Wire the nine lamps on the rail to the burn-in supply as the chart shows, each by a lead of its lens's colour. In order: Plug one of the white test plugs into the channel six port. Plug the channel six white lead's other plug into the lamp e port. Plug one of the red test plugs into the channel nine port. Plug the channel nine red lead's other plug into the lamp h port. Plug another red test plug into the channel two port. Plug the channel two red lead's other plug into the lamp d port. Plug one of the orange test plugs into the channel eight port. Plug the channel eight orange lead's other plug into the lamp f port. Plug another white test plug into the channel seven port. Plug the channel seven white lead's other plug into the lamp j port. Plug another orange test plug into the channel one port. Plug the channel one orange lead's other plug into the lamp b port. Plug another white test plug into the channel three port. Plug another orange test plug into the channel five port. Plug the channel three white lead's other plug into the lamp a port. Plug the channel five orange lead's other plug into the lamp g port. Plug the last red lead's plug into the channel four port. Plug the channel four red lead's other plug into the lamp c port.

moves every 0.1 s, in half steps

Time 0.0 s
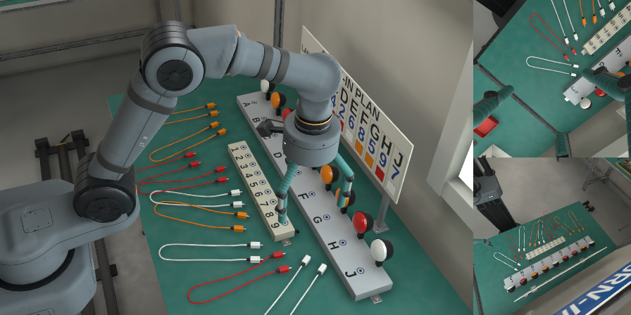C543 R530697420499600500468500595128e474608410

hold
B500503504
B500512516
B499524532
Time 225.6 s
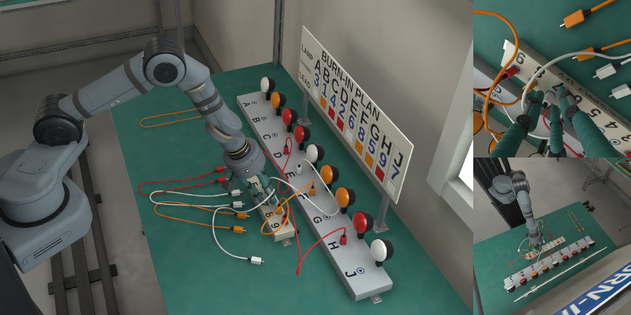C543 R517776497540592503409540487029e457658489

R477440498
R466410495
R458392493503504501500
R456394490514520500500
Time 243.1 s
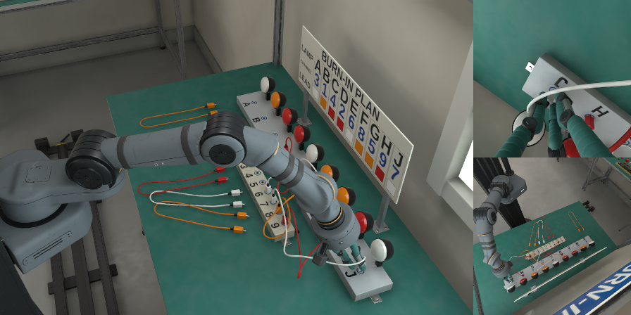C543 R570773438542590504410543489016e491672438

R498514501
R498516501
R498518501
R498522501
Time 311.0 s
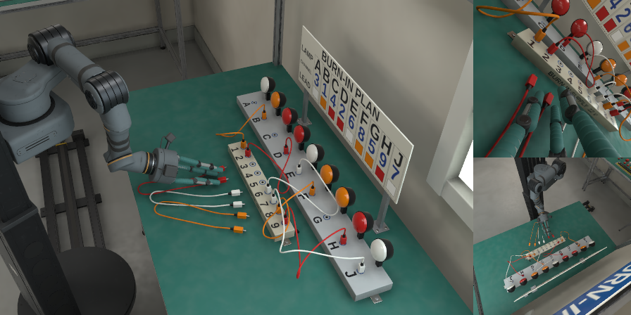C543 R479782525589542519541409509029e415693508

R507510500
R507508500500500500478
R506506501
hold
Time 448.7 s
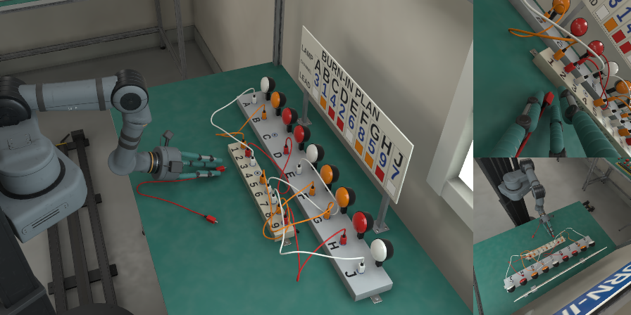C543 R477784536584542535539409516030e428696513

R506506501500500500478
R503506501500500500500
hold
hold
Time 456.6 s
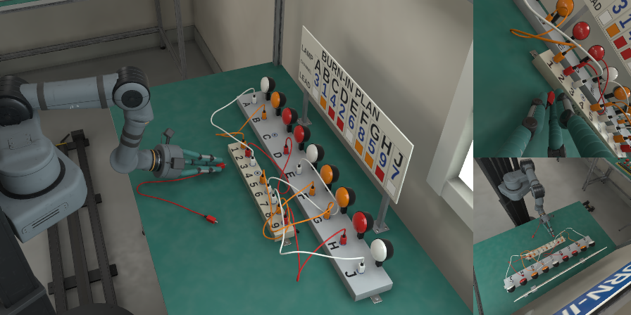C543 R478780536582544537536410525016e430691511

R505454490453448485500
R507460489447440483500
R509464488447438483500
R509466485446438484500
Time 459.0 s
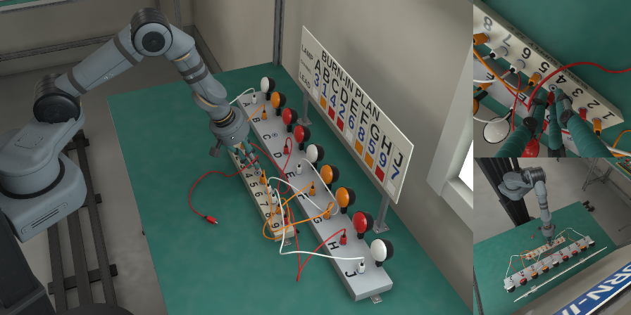C543 R506771526539592508410540485016e447654512

hold
hold
hold
hold
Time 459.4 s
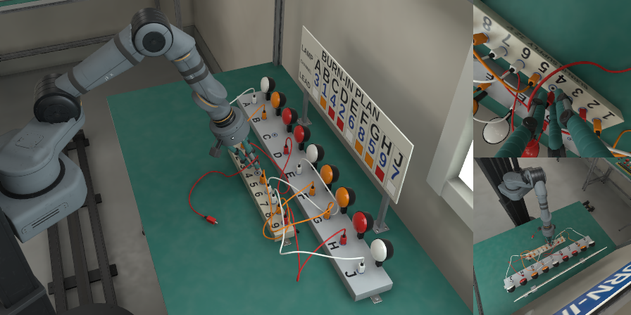C543 R506771526539592508409540486016e448654512

hold
hold
R500508500
R501514497
R502514499
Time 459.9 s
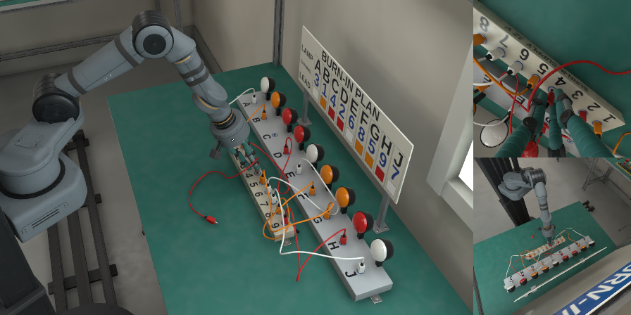C543 R507773526539592508409540486016e448655512

R500510500
R500510500
R498514501
R498516501
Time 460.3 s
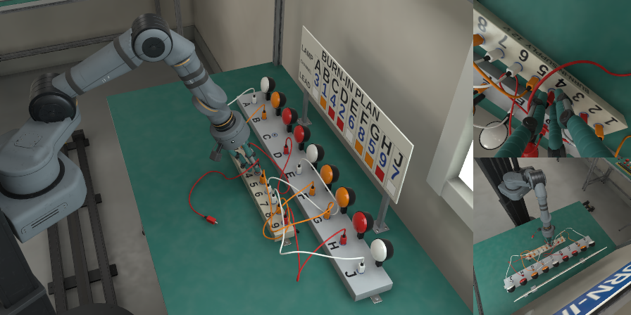C543 R507775526540591508410541486016e447657513

R498518501
R497522502
R498524501
R498522501
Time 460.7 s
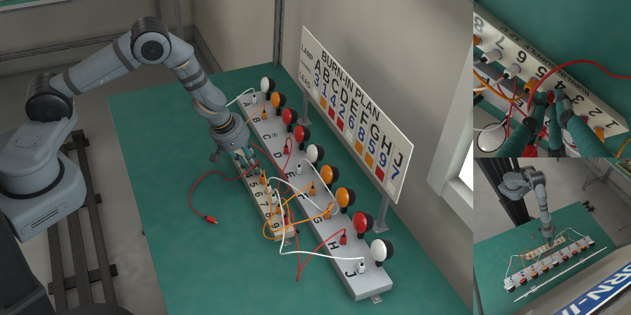C543 R507776526540591508410541486016e446660513

hold
hold
hold
hold
hold
hold
hold
hold
hold
hold
hold
hold
hold
hold
hold
hold
hold
hold
hold
hold
hold
hold
hold
hold
hold
hold
hold
hold
hold
hold
hold
hold
hold
hold
hold
hold
hold
hold
hold
hold
hold
hold
hold
hold
hold
hold
hold
hold
hold
hold
hold
hold
hold
hold
hold
hold
hold
hold
hold
hold
hold
R498516501
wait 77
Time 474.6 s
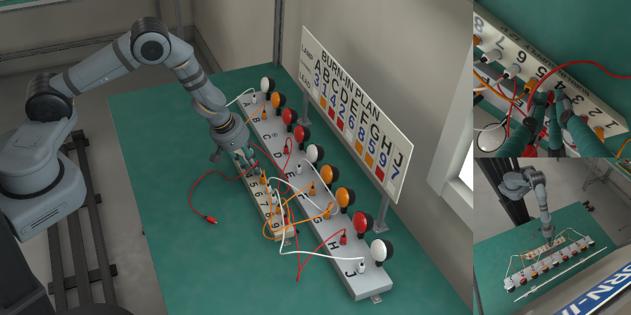C543 R507776526540591508410541486016e446660513

hold
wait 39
R498508501
R498504501499500503513
R498502501
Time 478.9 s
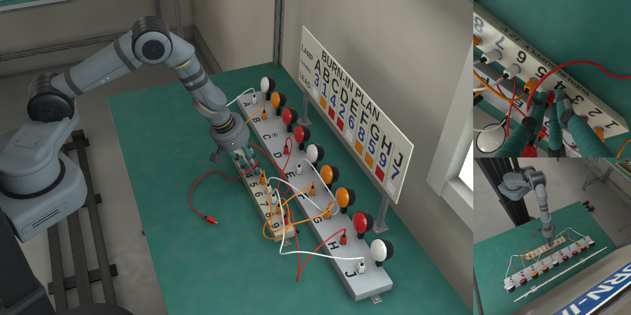C543 R507776526540591508410541485018e447659513

hold
hold
R497496499
R489472497
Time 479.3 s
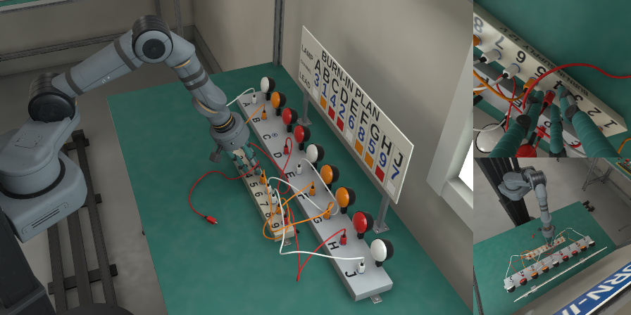C543 R506775526539592508409540485029e447659513

R478442495
R466410491
R456394490503502501500
R453396489514518503500
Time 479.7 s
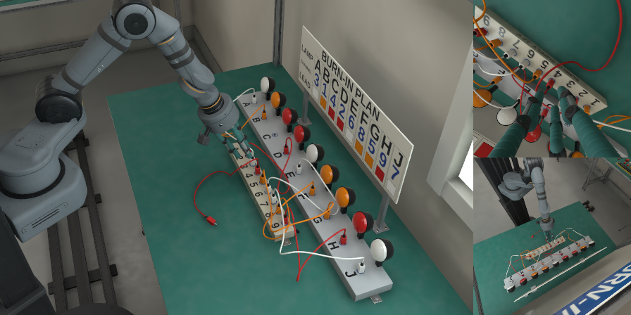C543 R498755525540591509410541488030e439641510

R454404486528536504500
R458422486539550502500
R460440489545560500500
R461452491546562498500
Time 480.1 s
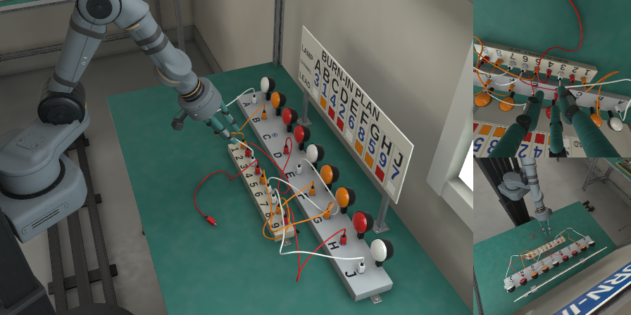C543 R489739522546587519415538536030e424627503

R465460489543562497500
R465466486540562496500
R463470483538560493500e408506500
R462480481532556492500
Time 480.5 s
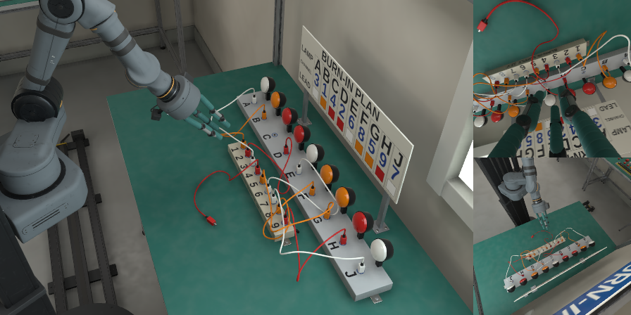C543 R481732519559578520443523579029e406626502

R463488478530554491500
R465498474530554488500
R468510471530556488500
R468520468533560484500e479530508
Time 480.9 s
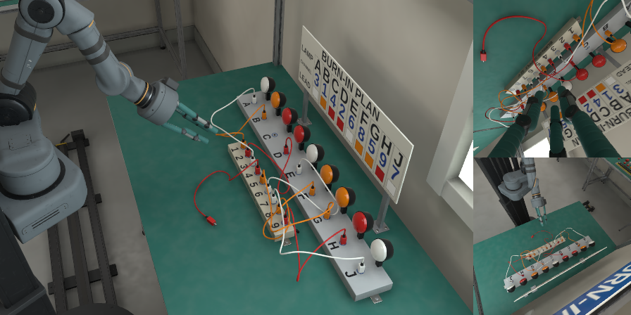C543 R474732514572568511481504598030e395629501

R467532469536566482500e487548520
R467540466536568478500
R474546469538568474500
R481552474540564473500
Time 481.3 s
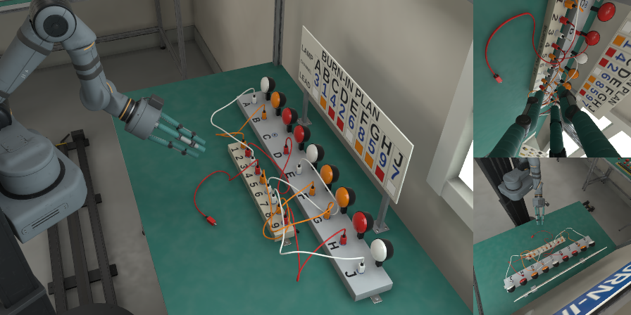C543 R468741507583554490528475593029e395641508

R482554476543562471500e520592570
R485554476545560470500
R492554479546558469500e515594562
R495556480550556467500
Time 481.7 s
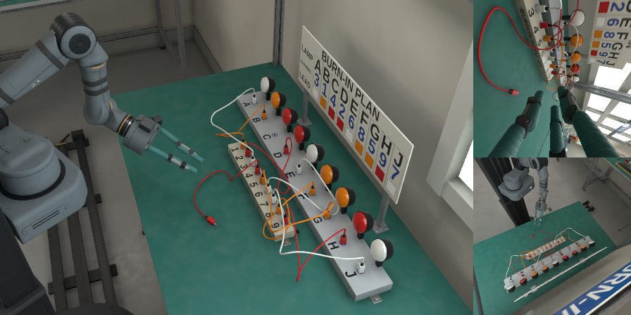C543 R465752501585542468553439559030e398660521

R498558478553554467500
R501558478555550468500
R503558479558548469500e518564517
R511566476558544471500
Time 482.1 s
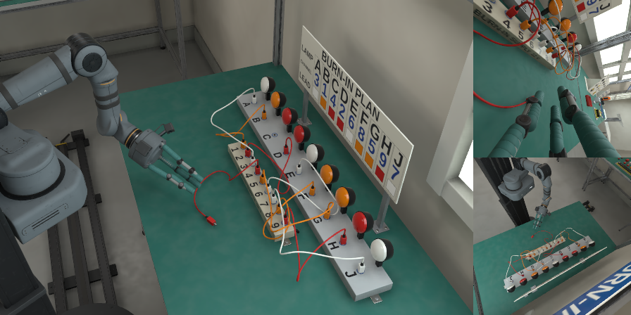C543 R466765496579538453546412507030e401677526

R517576475557540474500
R521576473542528484500
R523568476524512492500
R517544489508502497500
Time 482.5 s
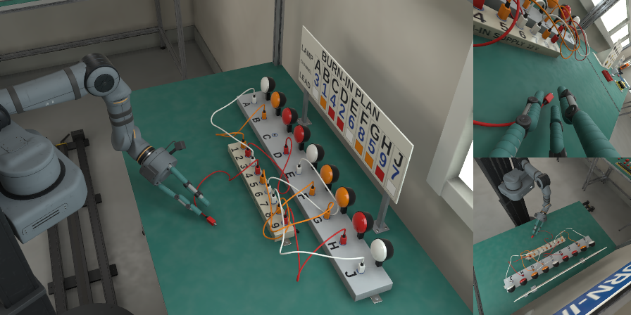C543 R470780491575541449534409477030e407690524

R507518496
R501502502501498502500
hold
hold
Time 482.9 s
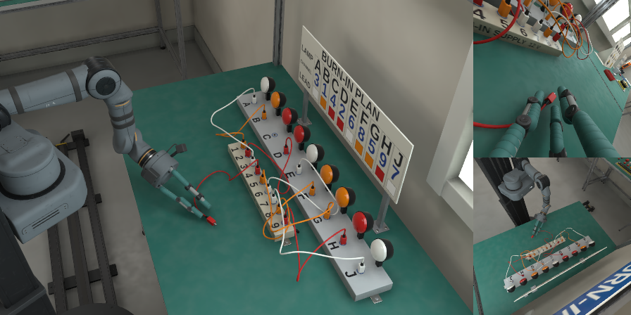C543 R471781491575542449535409476030e408692524

R501500494500504500500
R505502490500512500500
R509506488500520500500
R510512489500522500500
